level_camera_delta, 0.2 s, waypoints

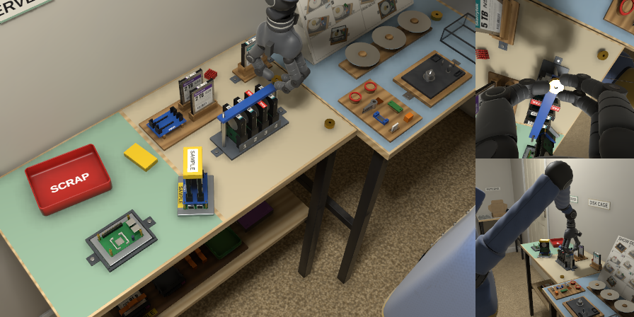R 95 1046 1041, 0 100 0, 84 0 -55, 13, tips 0 -19 158, 15 17 159, -15 16 159. Camera 1170, 0 79 61, 100 0 0

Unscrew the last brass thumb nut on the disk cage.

R501500499500447500487t500509495i500493497m500493496
